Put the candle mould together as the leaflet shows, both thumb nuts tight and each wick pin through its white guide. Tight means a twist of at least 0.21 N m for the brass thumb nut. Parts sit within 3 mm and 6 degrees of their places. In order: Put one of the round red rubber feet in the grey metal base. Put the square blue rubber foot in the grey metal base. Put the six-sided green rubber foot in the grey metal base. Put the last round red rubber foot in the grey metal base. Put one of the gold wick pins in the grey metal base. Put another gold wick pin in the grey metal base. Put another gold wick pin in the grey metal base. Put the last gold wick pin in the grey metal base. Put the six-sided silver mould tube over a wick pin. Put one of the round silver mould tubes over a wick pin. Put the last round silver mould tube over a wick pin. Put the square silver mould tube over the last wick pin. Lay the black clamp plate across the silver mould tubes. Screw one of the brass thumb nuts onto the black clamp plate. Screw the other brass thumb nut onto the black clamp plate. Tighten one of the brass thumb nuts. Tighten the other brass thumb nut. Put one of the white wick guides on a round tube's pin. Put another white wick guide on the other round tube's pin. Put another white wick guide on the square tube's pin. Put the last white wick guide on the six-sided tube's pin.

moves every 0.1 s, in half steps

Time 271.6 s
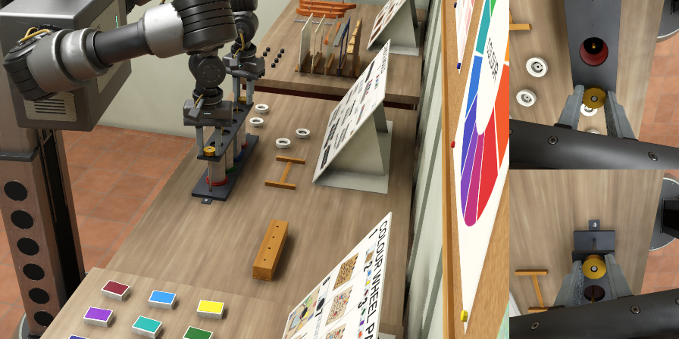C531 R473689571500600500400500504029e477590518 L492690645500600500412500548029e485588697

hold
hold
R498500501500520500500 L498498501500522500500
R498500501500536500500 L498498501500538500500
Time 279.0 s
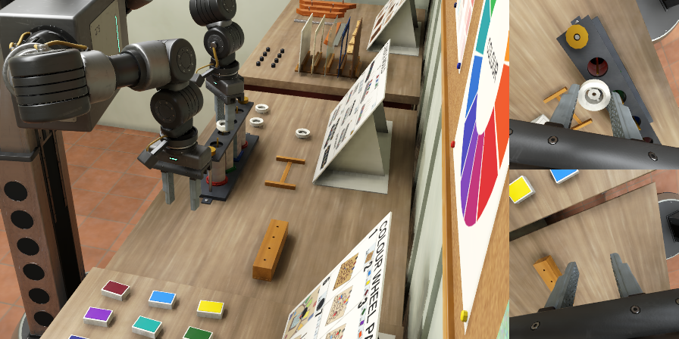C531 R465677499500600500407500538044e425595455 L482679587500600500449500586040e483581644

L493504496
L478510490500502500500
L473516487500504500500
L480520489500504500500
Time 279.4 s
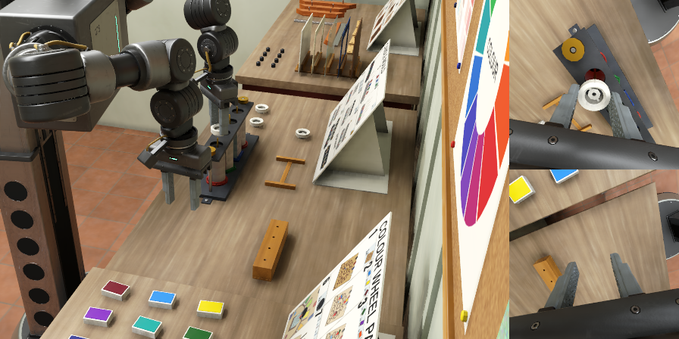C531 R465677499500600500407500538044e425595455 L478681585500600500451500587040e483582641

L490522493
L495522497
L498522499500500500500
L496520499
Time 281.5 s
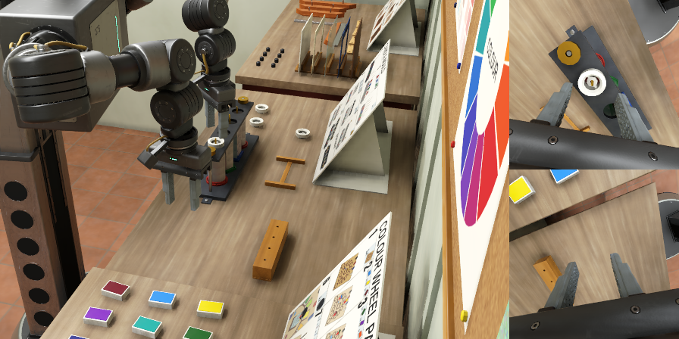C531 R465677499500600500407500538044e425595455 L477681587500600500450500586058e482581642

L523478587500478500500
L532498614501472502500
L535506625501468502500
L536508629500466500500
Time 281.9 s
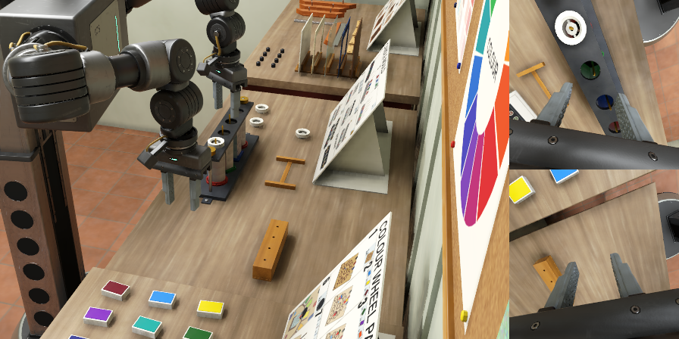C531 R465677499500600500407500538044e425595455 L483678608500600500434500575058e486580663

L534508628502466499500e498502619
L535506629502466499500e489502622
L535506629502466499500e480508622
L534510628500466500500e475516617
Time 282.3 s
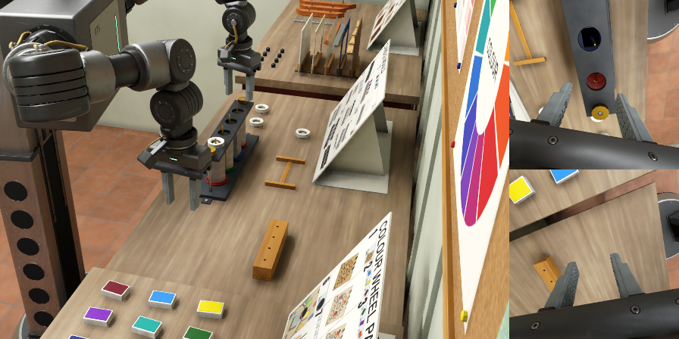C531 R465677499500600500407500538044e425595455 L491680636500600500417500556058e484581690

L534518628500468500500e471522612
L533534624500468500500e471532604
L533554615502470499500e481560593
L531568608502472499500e484580583
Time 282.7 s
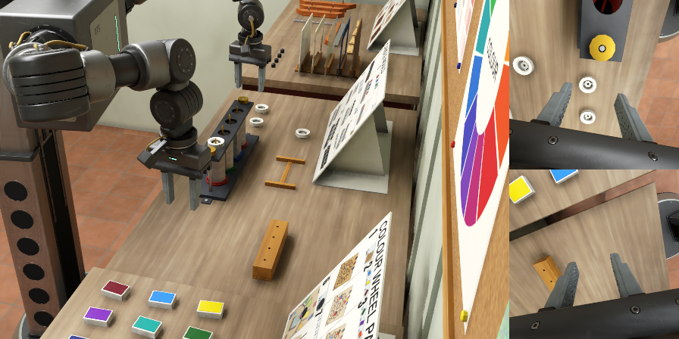C531 R465677499500600500407500538044e425595455 L498687662500600499406500535058e478589713

L529576604502472499500e481580578
L529576602500474500500e475580572
L527570596500476500500e473568560
L522560585502478499500
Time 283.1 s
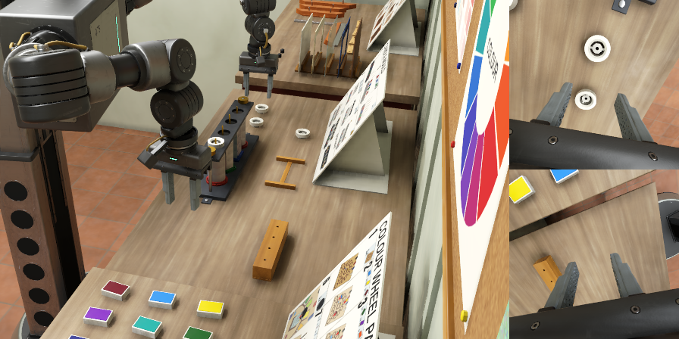C531 R465677499500600500407500538044e425595455 L504703684499600499401499516058e473606728

L517542560501484498500
L510524535501490498500
L505508511
hold
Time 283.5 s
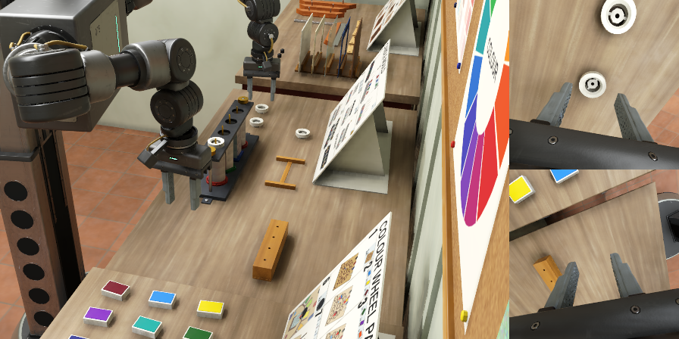C531 R465677499500600500407500538044e425595455 L506709692500600500400500508058e471610732

L500500500
hold
L500510500500498500500
L504526499500494500500e504526501
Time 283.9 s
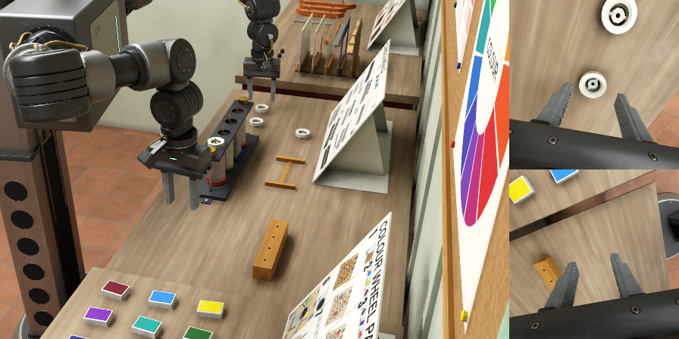C531 R465677499500600500407500538044e425595455 L506710692500600500400500508058e471611732

L504536499500492500500e508540498
L502536499
L500528500
hold
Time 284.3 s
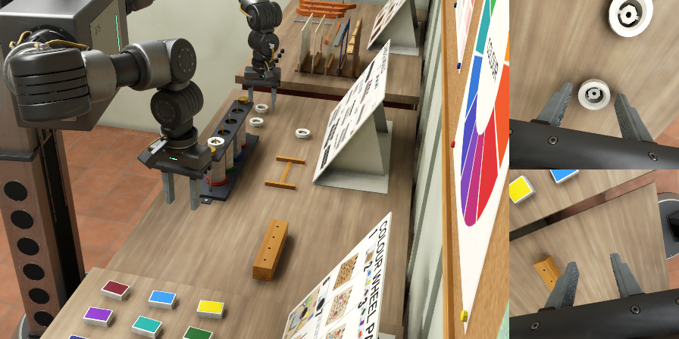C531 R465677499500600500407500538044e425595455 L507717692500600500400500504058e472617732

L500502500500500500500
hold
hold
L500500500500500500460
L498498501500500500460
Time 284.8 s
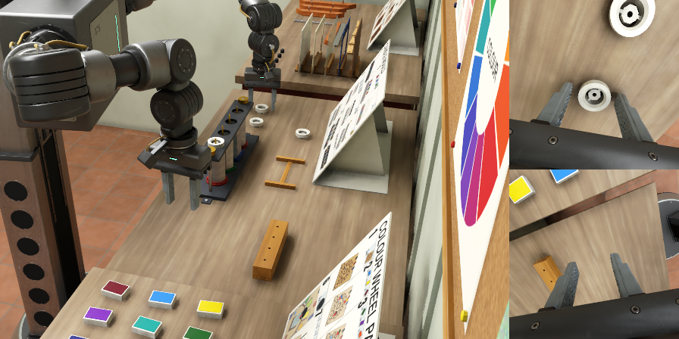C531 R465677499500600500407500538044e425595455 L507717692500600500400500504058e472617732

L498498501500500500460
hold
L500500500500500500460
L500500500500500500490
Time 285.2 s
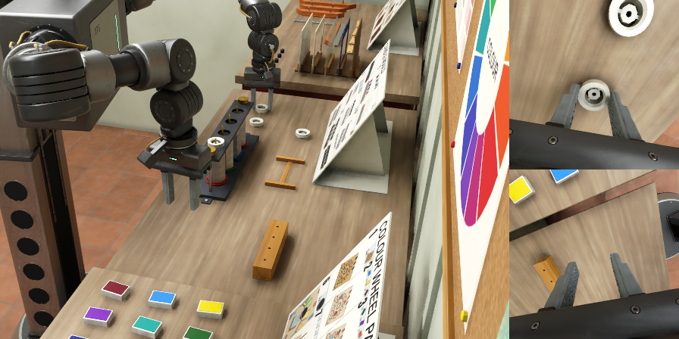C531 R465677499500600500407500538044e425595455 L506717692500600500400500504039e472617732

L499490498500500500490
L499470496500500500490
L495446483500498500500
L487424460500494500500
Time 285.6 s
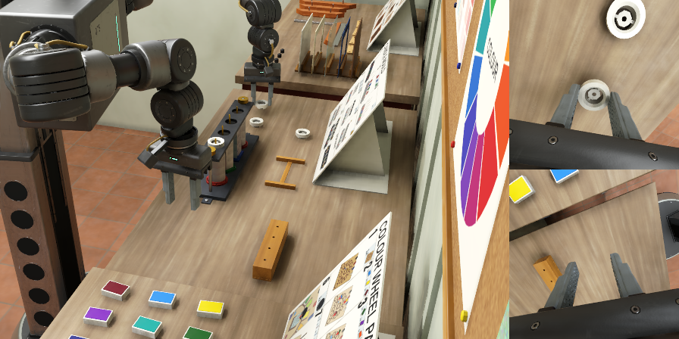C531 R465677499500600500407500538044e425595455 L506711691500600500400500504039e471614732

L478414438500490500500
L471414421501486502500
L468414407501484502500e525434449
L465414404501484502500e522416440
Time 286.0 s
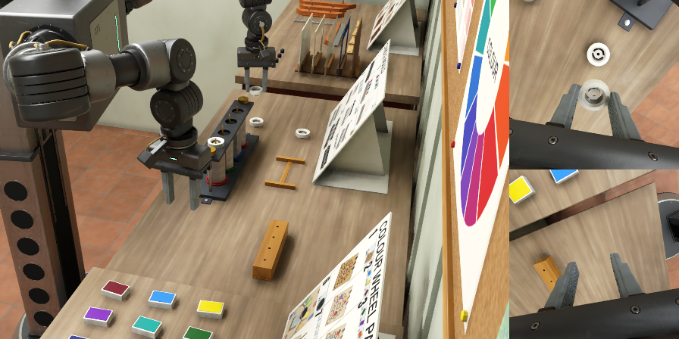C531 R465677499500600500407500538044e425595455 L501693675501600500400501494039e475603725

L464422402499484502500e522420429
L462432396499484502500
L459454393501482502500
L459478391500482500500
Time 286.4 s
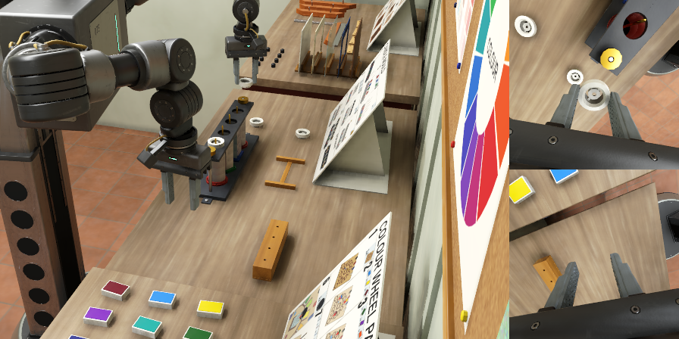C531 R465677499500600500407500538044e425595455 L493679654500600501402500482039e480589709

L468496407498484501500
L477504432498490501500
L485504461498494501500e511498459
L492504486e503496482
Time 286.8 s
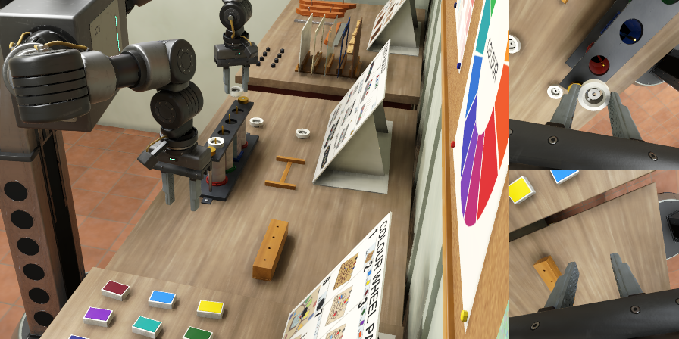C531 R465677499500600500407500538044e425595455 L487679638500600500404500474039e485587695

hold
hold
hold
hold
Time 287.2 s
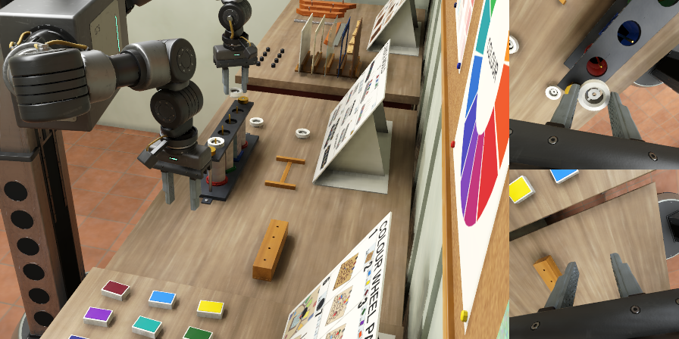C531 R465677499500600500407500538044e425595455 L487679638500600500404500473039e485587695

L504502484500502500500
L506508471500504500500
L509512464500506500500
L507516467
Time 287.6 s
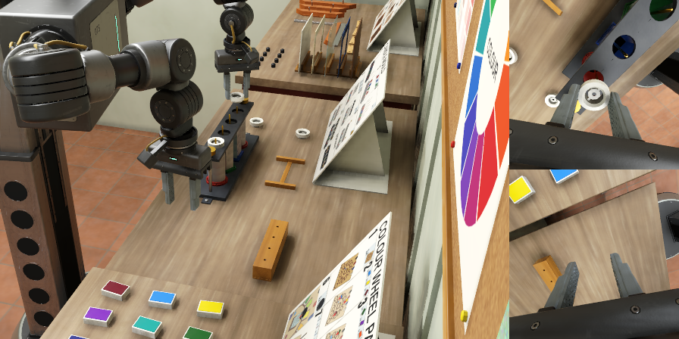C531 R465677499500600500407500538044e425595455 L488681632500600500403500476039e487588690

L505518480500502500500
L501520496
L500518506
L502516508
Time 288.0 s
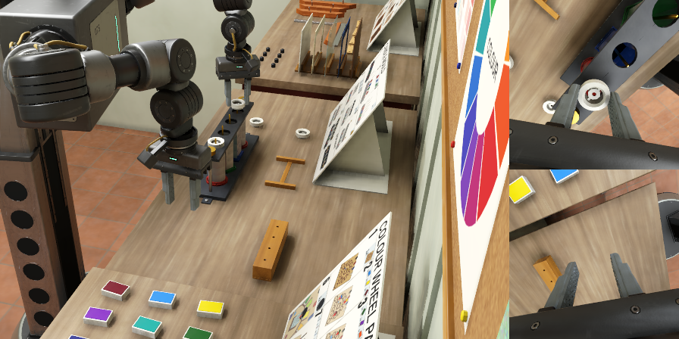C531 R465677499500600500407500538044e425595455 L489685632500600500403500477039e489591687

L502516508
L502518506
L501518502
L500516500
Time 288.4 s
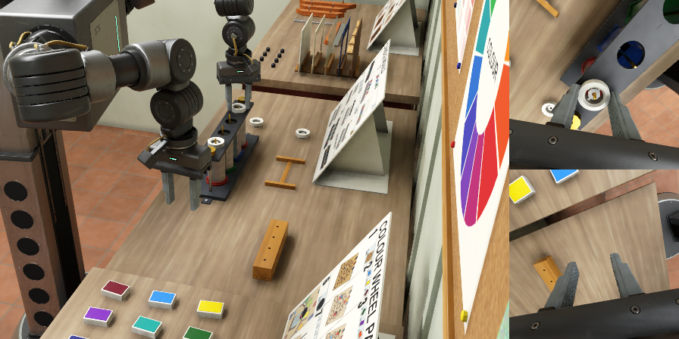C531 R465677499500600500407500538044e425595455 L489689632500600500403500477039e490594688

L500510500
hold
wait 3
L500502500500500500519
hold
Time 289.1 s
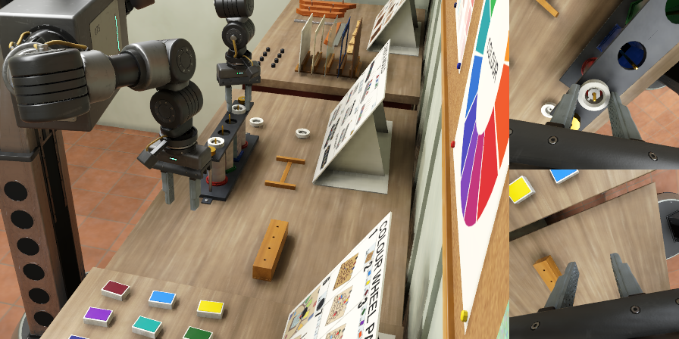C531 R465677499500600500407500538044e425595455 L489690632500600500403500477039e490595688

hold
hold
hold
hold
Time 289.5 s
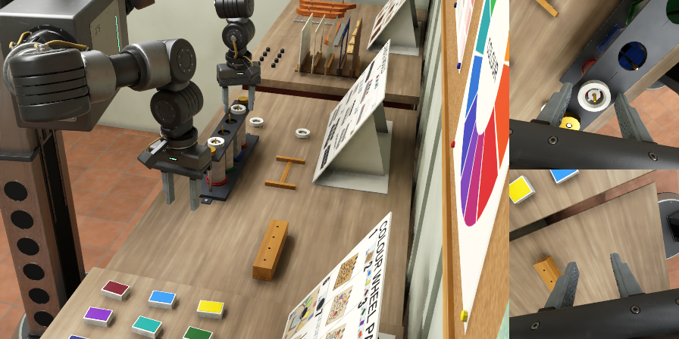C531 R465677499500600500407500538044e425595455 L489690632500600500403500477058e490595688

L498488501
L499468502
L503450510
L508444521500496500500e477456527
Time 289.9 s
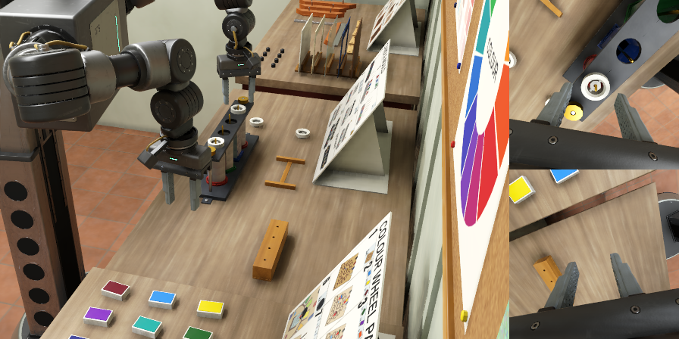C531 R465677499500600500407500538044e425595455 L490682634500600500403500476058e489591689

L517458545500492500500
L525484574500488500500
L534508597500484500500
L539524608500482500500
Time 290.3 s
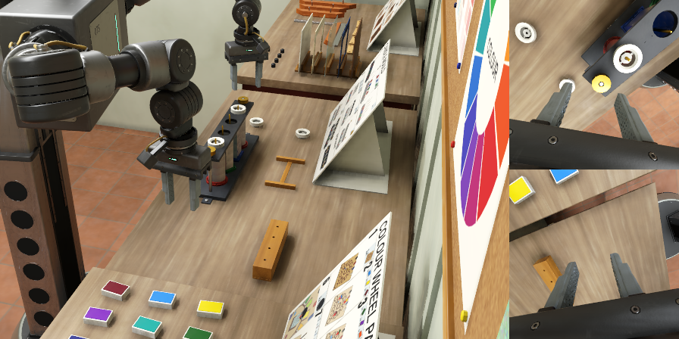C531 R465677499500600500407500538044e425595455 L495680650500600500406500467058e483589703

L535544596500482500500
L526572576502486499500e490550553
L519592551502492499500e503558526
L514604535502494499500e511566516
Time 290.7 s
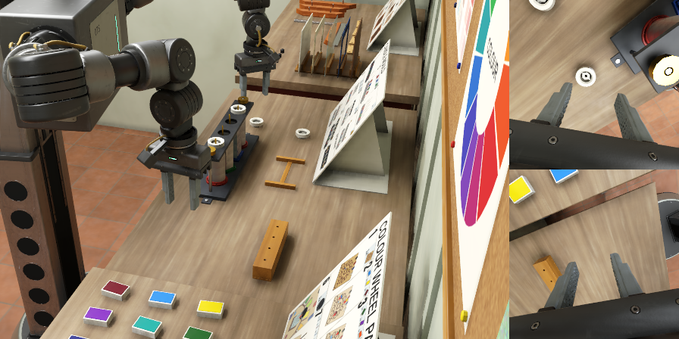C531 R465677499500600500407500538044e425595455 L501696665500600500409500459058e480600716

L510592526500494500500e510562507
L505572519
L503542510499498498500
L501516502
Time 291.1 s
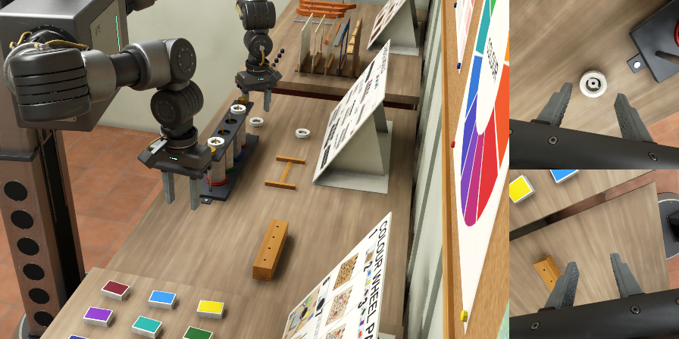C531 R465677499500600500407500538044e425595455 L502709668500600500410500456058e482610717

hold
hold
hold
L501518502500506500500
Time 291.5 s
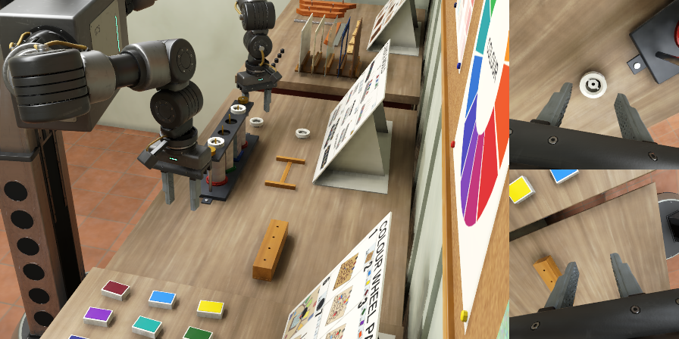C531 R465677499500600500407500538044e425595455 L502709668500600500410500457058e482610717

L501534502500512500500
L500540500
L502532499
L500520500
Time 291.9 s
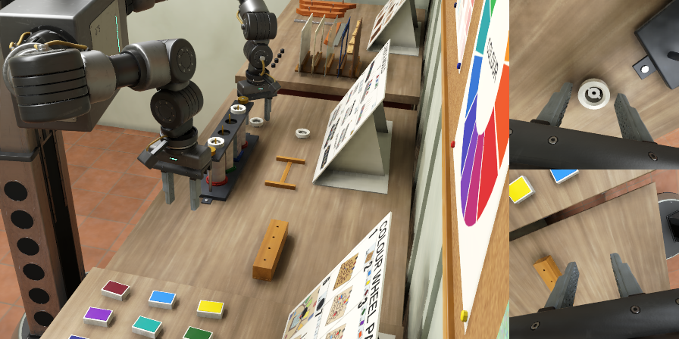C531 R465677499500600500407500538044e425595455 L502717668500600500408500461058e483615716

hold
hold
hold
L500500500500500500460
L500500500500500500460
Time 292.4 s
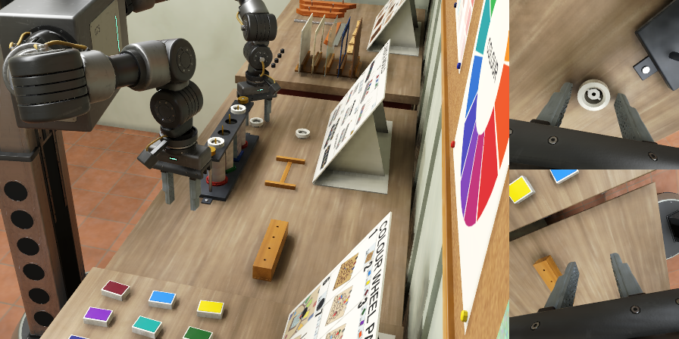C531 R465677499500600500407500538044e425595455 L502717668500600500408500461057e483616716

L500500500500500500460
L500500500500500500460
L500500500500500500490
L500500500500500500490
L500488500500500500490
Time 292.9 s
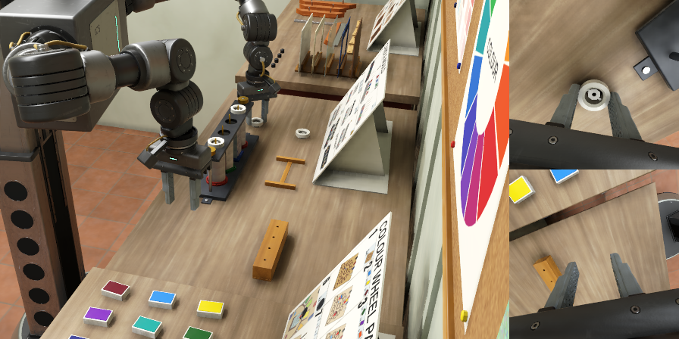C531 R465677499500600500407500538044e425595455 L502717668500600500408500461039e483616716

L500466500
L497434497500498500500
L495402489500494500500e487432504
L490382478500486500500e484418496
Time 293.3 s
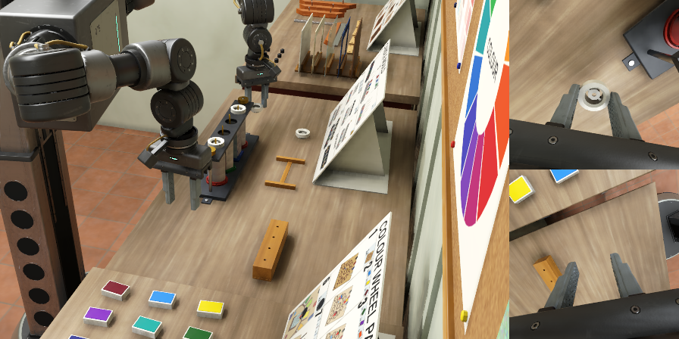C531 R465677499500600500407500538044e425595455 L502701667501600500409500458039e481607717

L484374467501474502500e485416485
L479388454501464502500e490426474
L476412444501458502500e499436461
L471444433501448502500e505440445
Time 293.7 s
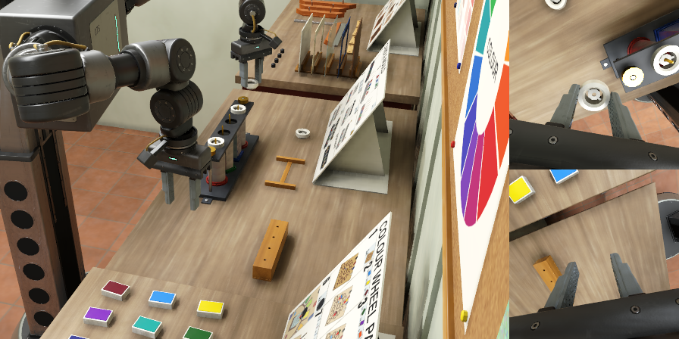C531 R465677499500600500407500538044e425595455 L497680657500600500424500435039e479592713

L465472421501440502500e516454431
L461490413500434500500e524476423
L460496410500430500500e528490421
L460500410498430501500e524494416
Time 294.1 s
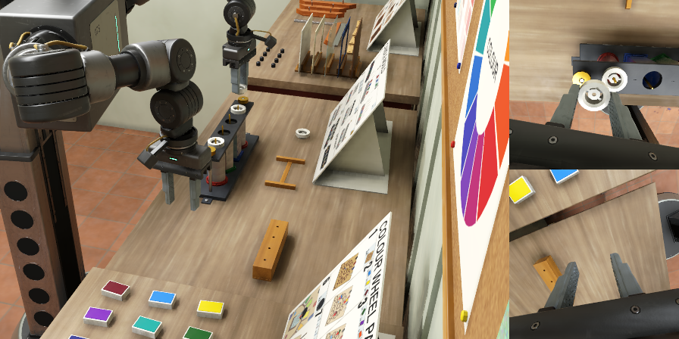C531 R465677499500600500407500538044e425595455 L489678638500600501464501407039e484585696

L460500410498430501500e521494413
L460502411498430501500e517494412
L462502417498434501500e513500415
L468504430500446500500
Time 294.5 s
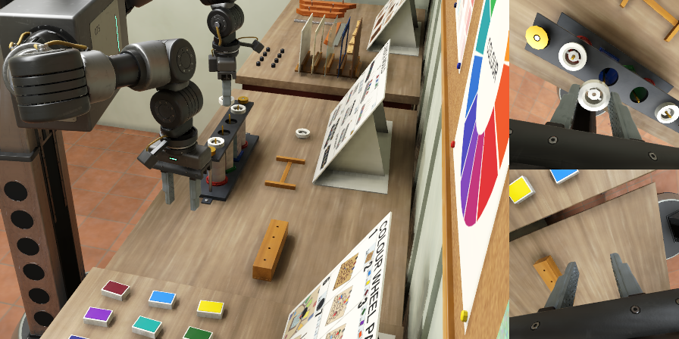C531 R465677499500600500407500538044e425595455 L481678620500600500512500401039e487584678

L477506448501460502500
L487506468498474501500
hold
L498500501
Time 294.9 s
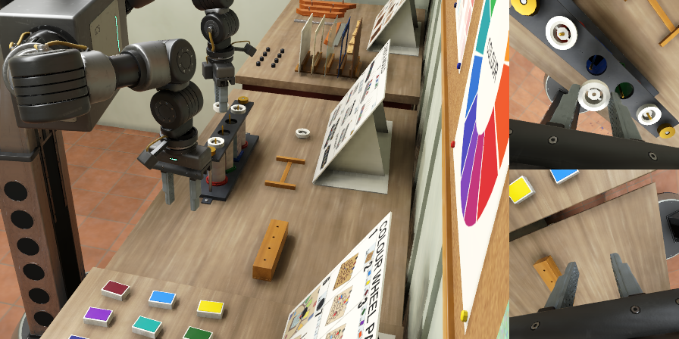C531 R465677499500600500407500538044e425595455 L478679614500600500527500404039e488585670

hold
hold
L510504507
L523510516
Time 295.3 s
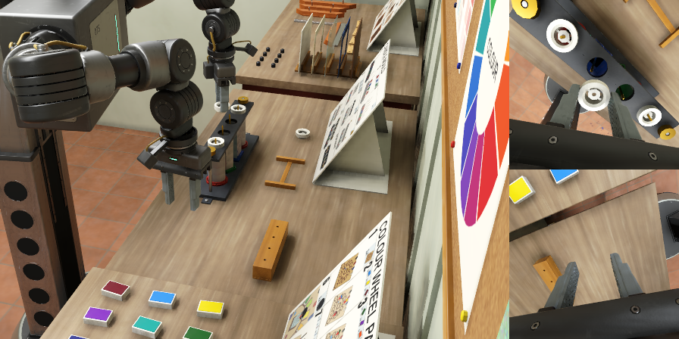C531 R465677499500600500407500538044e425595455 L480679615500600500527500404039e489585670

L527516521501498502500
L522518519
L513518511
L504518501
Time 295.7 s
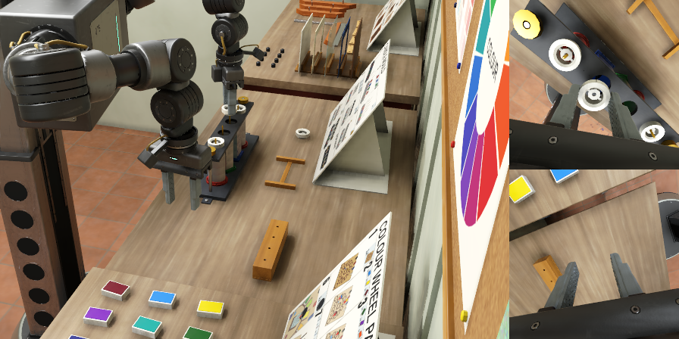C531 R465677499500600500407500538044e425595455 L484683618499600500528500404039e490589674

L502518493
L504516491
L504516493499500498500
L503516495
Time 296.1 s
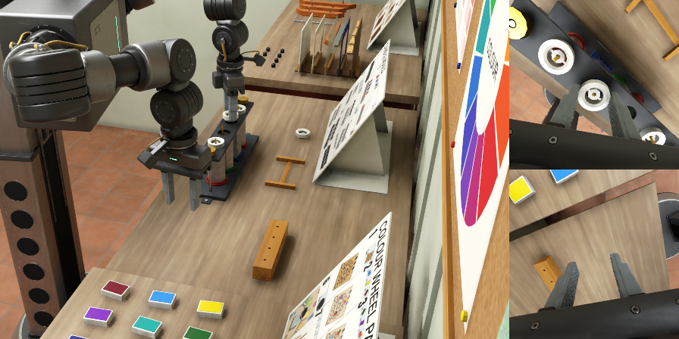C531 R465677499500600500407500538044e425595455 L484687617500600500527500404039e491591672

L501518498
L500516500
hold
L500504500
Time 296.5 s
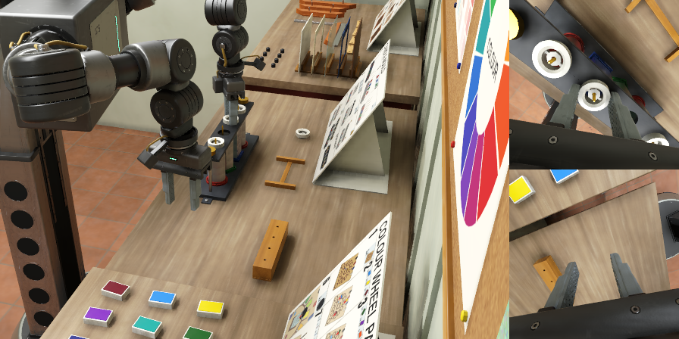C531 R465677499500600500407500538044e425595455 L485690617500600500527500404039e492594671

hold
hold
L500502500500500500519
hold
hold
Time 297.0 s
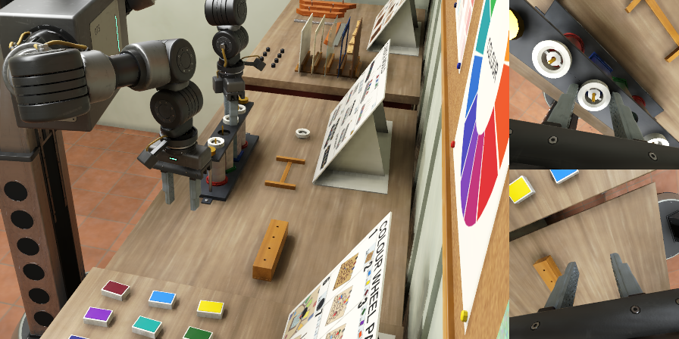C531 R465677499500600500407500538044e425595455 L485690617500600500527500404050e492594671

hold
L498496501
L501480502
L503462503
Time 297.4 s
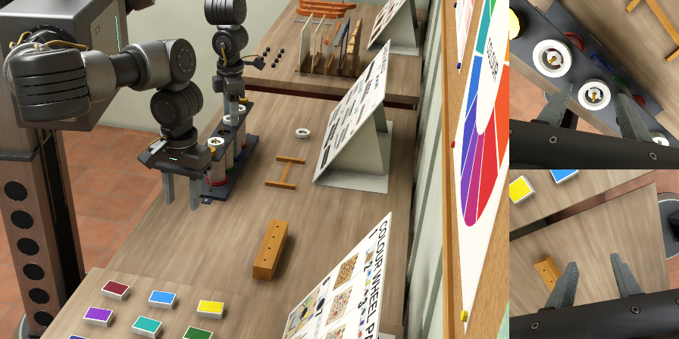C531 R465677499500600500407500538044e425595455 L485688617500600500527500404058e492593671

L515452510500498500500e485462519
L531454522500494500500e483464530
L557474540500492500500e489484543
L579496552500490500500
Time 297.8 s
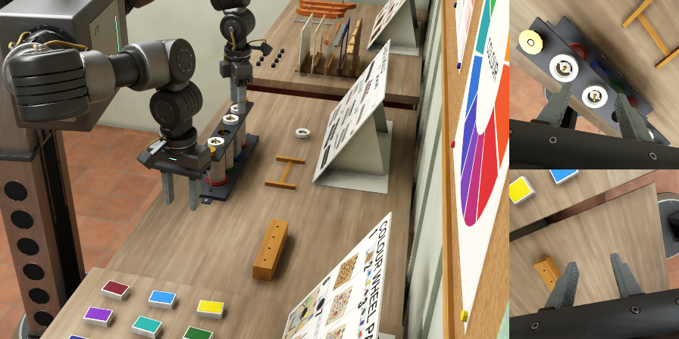C531 R465677499500600500407500538044e425595455 L491680621500600500531500405058e489587678

L593520563500488500500
L593538563500486500500
L590554562500486500500
L585564559502488499500
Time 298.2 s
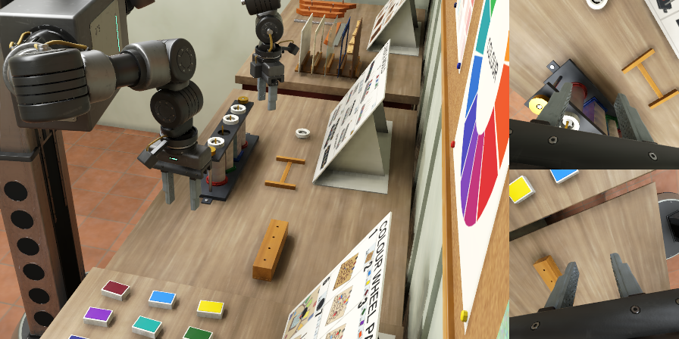C531 R465677499500600500407500538044e425595455 L511687634499600500540500408058e490594687

L580570556501488498500
L580574554499488498500e512550505
L577572551499490498500
L569562547501490498500
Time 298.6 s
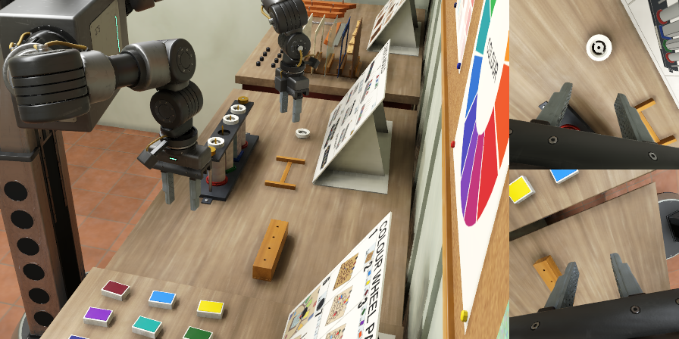C531 R465677499500600500407500538044e425595455 L527702646499600500547500412058e493605688

L552548535501492498500
L533532522
L517516510499498498500
L507504502
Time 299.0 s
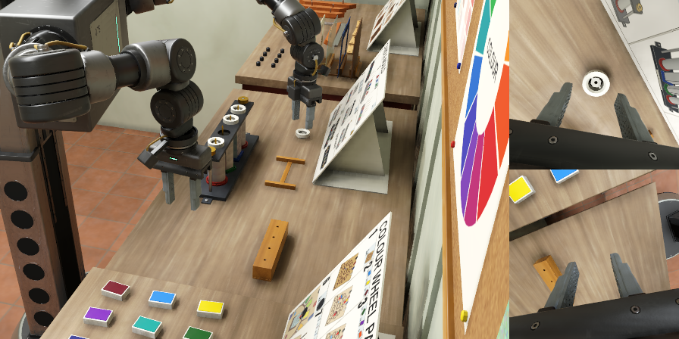C531 R465677499500600500407500538044e425595455 L536709651500600500550500414058e494611687

hold
hold
L502518499500492500500
L504534499500486500500
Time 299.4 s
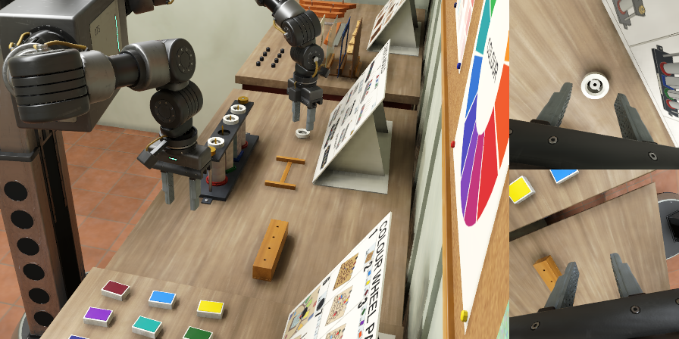C531 R465677499500600500407500538044e425595455 L536712651500600500554500416058e494612687

L504540499500488500500
L502534499
L500522500
hold
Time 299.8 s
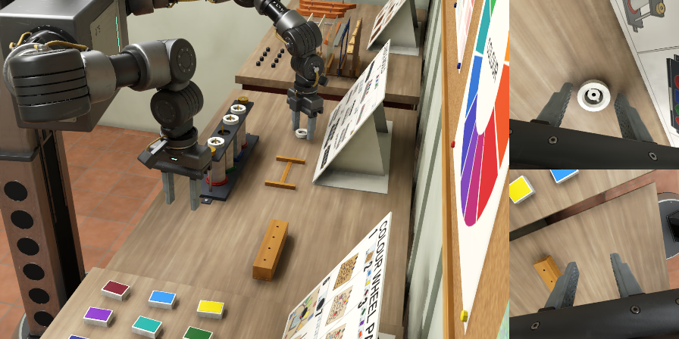C531 R465677499500600500407500538044e425595455 L536718651500600500557500418058e495617686

hold
hold
L500500500500500500460
L500500500500500500460
L500500500500500500460
